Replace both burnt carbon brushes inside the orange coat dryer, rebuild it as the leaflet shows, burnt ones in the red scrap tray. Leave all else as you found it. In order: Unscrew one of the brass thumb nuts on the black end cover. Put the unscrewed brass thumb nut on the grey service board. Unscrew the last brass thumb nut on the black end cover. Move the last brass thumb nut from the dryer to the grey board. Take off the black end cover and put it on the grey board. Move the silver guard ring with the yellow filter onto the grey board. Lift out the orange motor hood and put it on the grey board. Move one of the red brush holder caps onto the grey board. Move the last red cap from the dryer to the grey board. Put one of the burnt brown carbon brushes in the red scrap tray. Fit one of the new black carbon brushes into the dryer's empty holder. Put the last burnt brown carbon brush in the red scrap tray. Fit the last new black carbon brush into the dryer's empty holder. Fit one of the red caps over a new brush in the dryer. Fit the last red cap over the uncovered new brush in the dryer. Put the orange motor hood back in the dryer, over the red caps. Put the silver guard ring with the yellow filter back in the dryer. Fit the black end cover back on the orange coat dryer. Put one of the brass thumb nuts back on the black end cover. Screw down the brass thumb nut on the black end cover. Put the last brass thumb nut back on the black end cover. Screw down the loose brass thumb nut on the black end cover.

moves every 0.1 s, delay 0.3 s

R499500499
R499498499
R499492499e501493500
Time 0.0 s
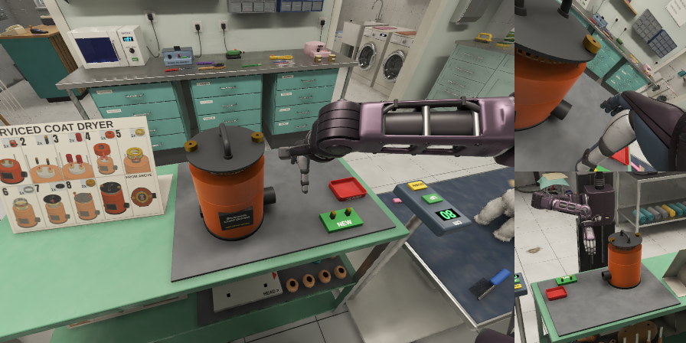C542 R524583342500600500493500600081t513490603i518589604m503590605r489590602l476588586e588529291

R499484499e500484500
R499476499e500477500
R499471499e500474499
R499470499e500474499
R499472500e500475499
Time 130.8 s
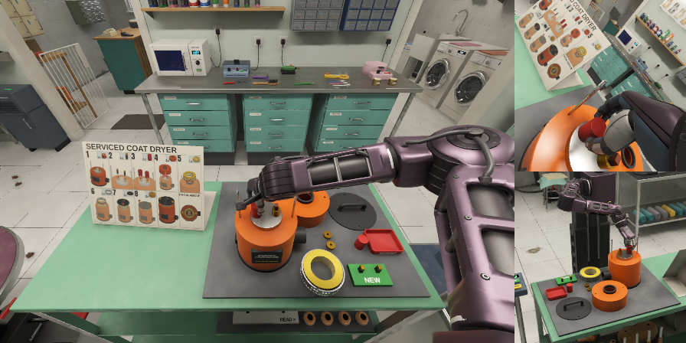C542 R499610340500600500466500594029t512518605i520559606m505559605r491534555l482533550e571547307

Rt501509498i499493498m500496498r500500499l501500499
Rt502517495i499488497m500492497r500500497l501500498
Rt502518494i499487496m500491496
Rt501518495i499487497m500490497l500500498
Rm500491497r500500498l500500498
Rt501520494i498487496r500500498
R498499497t502523492i498486495m500490496r500500498l501500498
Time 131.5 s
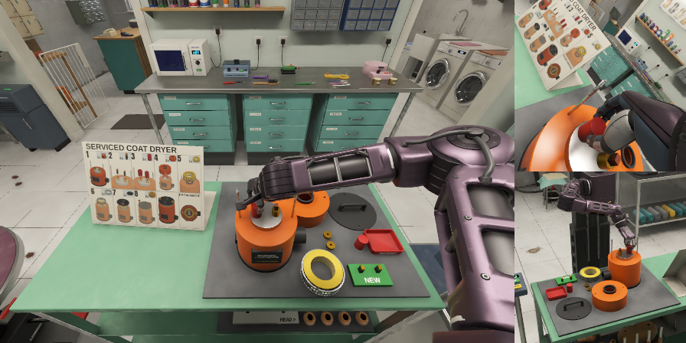C542 R499610340500600500466500594023t513521604i521556606m505556605r492534552l482533547e571547307

Rt502525491i497484494m500489495r500500498
Rt503526491m500488495r500500498l500500498
Rr500501498
Ri498484495l500501498
hold
R498496497
R498491497m499488495r500501499l500501499e499491499
R498482497
R499475497t502522492i498485495m499490496
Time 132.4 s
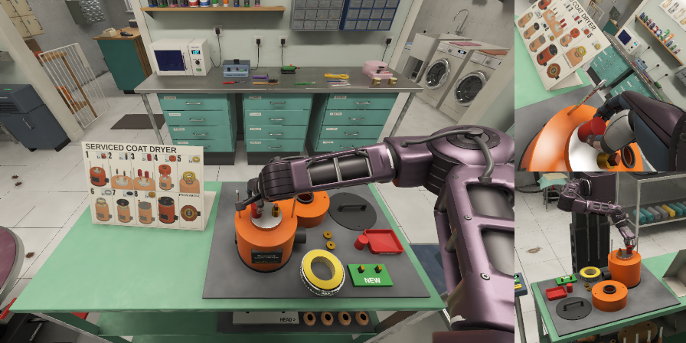C542 R499610340500600500466500594022t513522604i520557606m506556605r492534548l482534543e571546307

R499470498t502518495i498487497m500492497r500501499
R499464499
R501455500501501500500i498488496
R504448500500503500500t503519494e503471489
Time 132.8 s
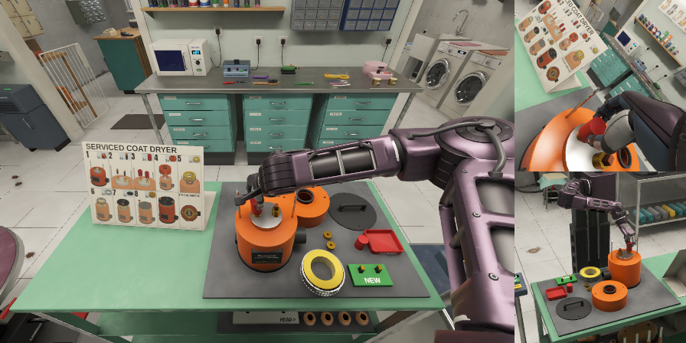C542 R499603340500600500466500594022t512521604i520556606m505556605r492535547l482535543e572541306

R516453500500504500500e513475484
R535471502500504499500e529488478
R551488503500503500500e541503473
R559498504500503500500e545511470
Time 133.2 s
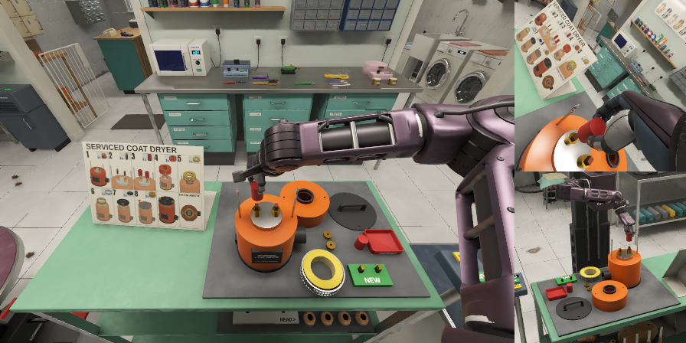C542 R501583340500600500469500595022t512521604i520556606m505556605r492536547l482535543e575531302

R560502504500504500500t504519494e543514468
R558504504500504499500t504520494i498488497m500492497e539516467
R556508503500504499500t504523492i498486496m499490496e535518466
R555515502500503499500t504525491i498485495m499489496e531522467
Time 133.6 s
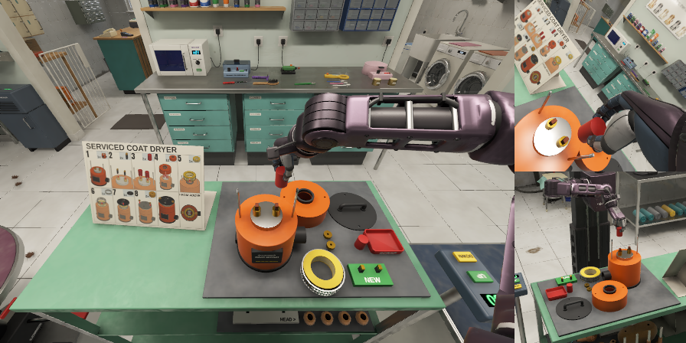C542 R523581342500600500473500596022t512521604i520556605m505556605r492536547l482535543e591534290

R552525500500504499500t504526490i497484494e527522468
R546535499500504499500
R537544497500504500500
R529550496500504500500
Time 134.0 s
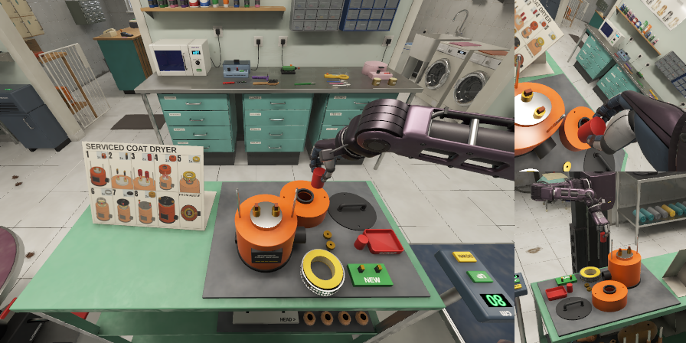C541 R542585343500600500477500597022t513521604i521556606m505555605r492536547l482535543e603542278

R524554495500504500500
R522554495500503500500t503523492i498484495m501491496
R521555495500503500500t503525491i498483495m500489496
R521556494500504499500e502514496
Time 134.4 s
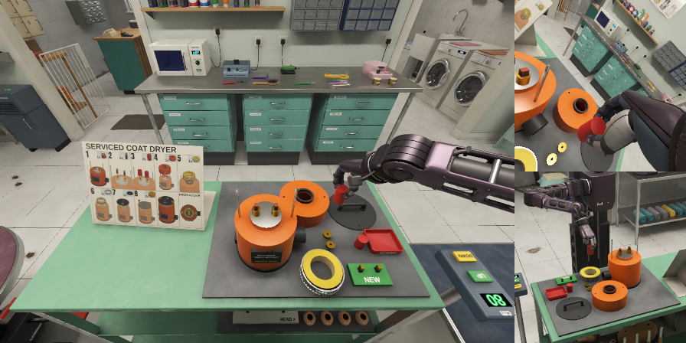C541 R558605341500600500484500599022t513522604i519557606m504555605r492536547l482535543e608550270

R521555494501504499500e500513499
R520554494501503500500i498483494e499513501
R518549495500503500500
R515540496
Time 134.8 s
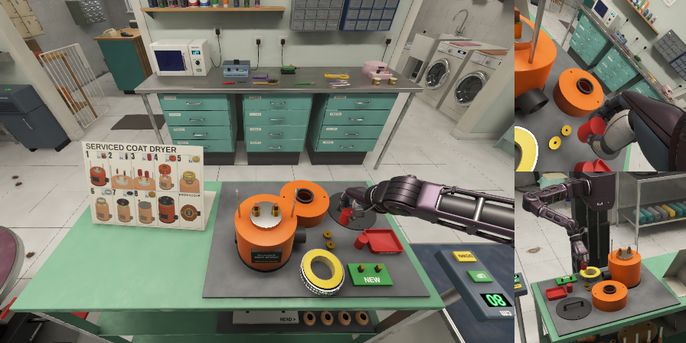C541 R567627340501600500488500599022t513522604i520557606m504555605r492536547l482535543e609557269

R509526497
R504511498501501500500
R500502499t501518495i498487496m501493497
hold
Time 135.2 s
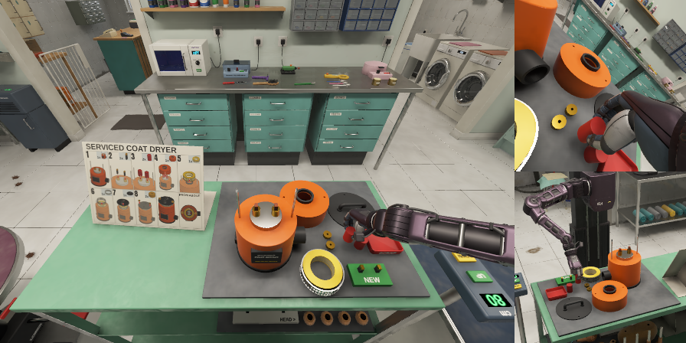C542 R573644338500600500491500600022t513521604i520556606m504555605r492536547l482535543e608561270

hold
Rm500493497
R499500500
R499503500
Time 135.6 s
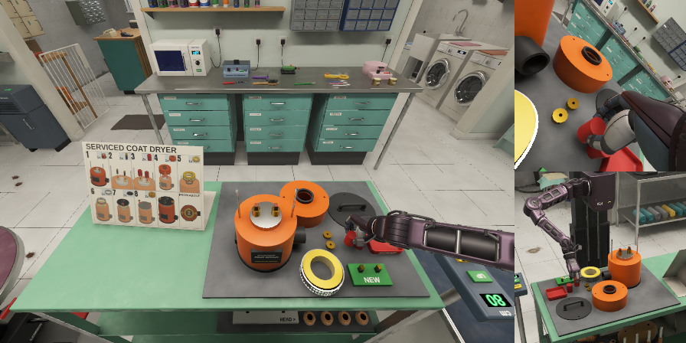C541 R573644338500600500491500600022t512521604i520556606m505555605r492536547l482535543e608562270

R499510500
R499514500
R499516499
R499512499t501510498i499494499m500497499
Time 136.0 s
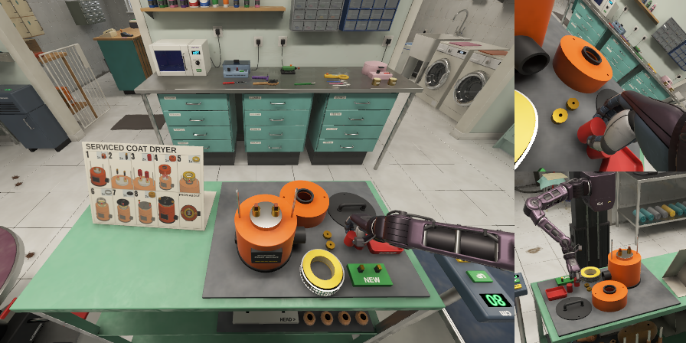C541 R573645338500600501491500600022t512520604i520556606m505555605r492536547l482535543e608563271

R499507499t501500500i500500501m500499500
Rt500498500i500502500m500502500
Rt500496500i500504499m500504500
Rt500491500i500511499m500510500r500500501l500500501
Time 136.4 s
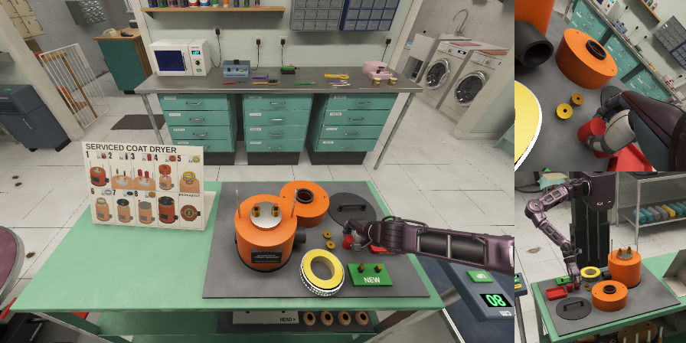C541 R573651338500600500491500600024t512520605i520557606m505556605r492536547l482535543e607565272

Rt500493500i500509499m500509500r500497503l501497503
R499500500t501496500r500498505l500498504
R499499500t501500500i500501500r500499503
R499487500r500500502l500500502
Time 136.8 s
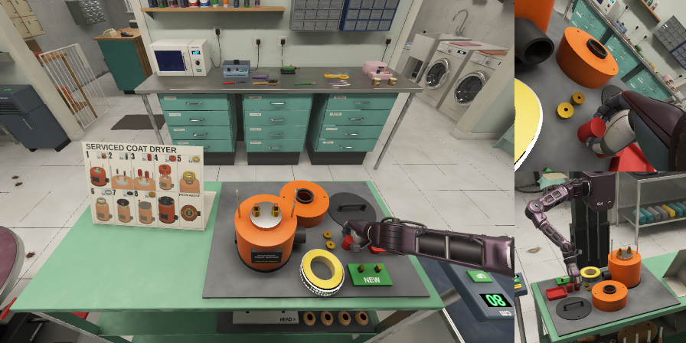C541 R573651338500600500491500600037t512513605i520564606m505562605r492536547l482535543e607565272

R499473499t500501500r500500502l500501503
R499474499
Rr500500502l500500501
R499497500r500500502l500500501
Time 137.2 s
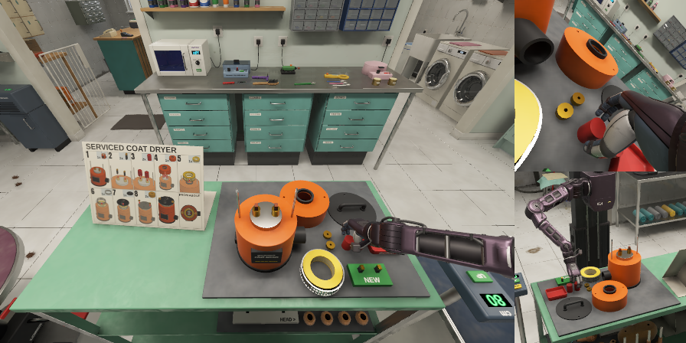C542 R573648338500600500492500600042t513512605i520567605m505566605r492534552l482533547e608563270

hold
Rr500500502l501499501
hold
hold
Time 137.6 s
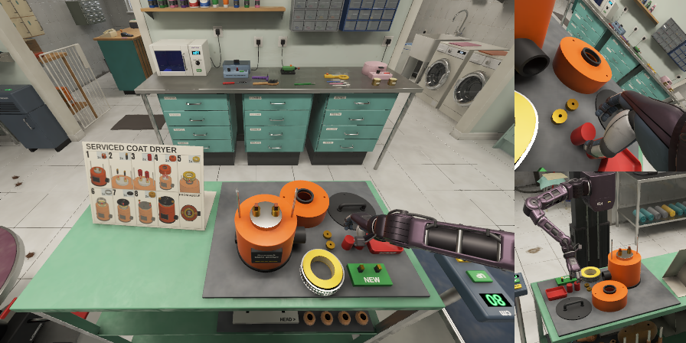C541 R573643338500600500491500600042t513512605i520567605m505566605r492534554l482534549e608562269

R500499500
R500500501
hold
hold
hold
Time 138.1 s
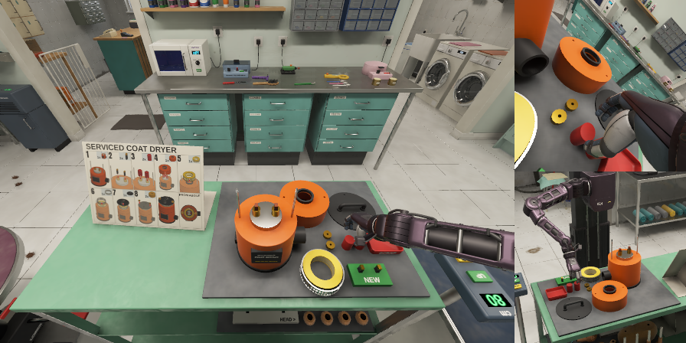C541 R574643338500600500492500600042t513512605i520567605m505566605r492534556l482533550e608562269

hold
Rt500496501i499505501m500493498
Rt500488501i497513501m499482487
Rt500482499i495519499m500474471
Rt500482498i494516497m501479462
Rm501489475
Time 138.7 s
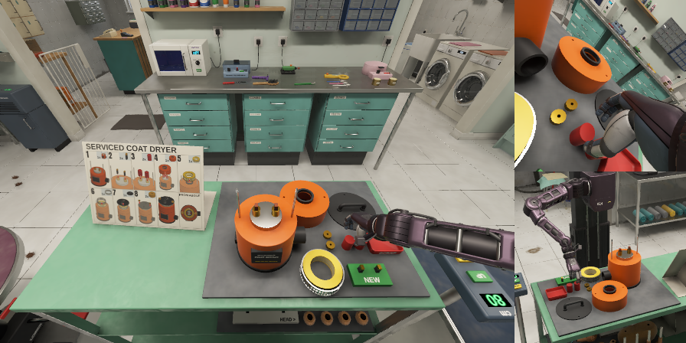C541 R574644338500600500491500600045t513508605i519573607m504558601r492534556l482533550e608562270

hold
Rm500500495
Ri500501500
R498497500t500509501i500492502
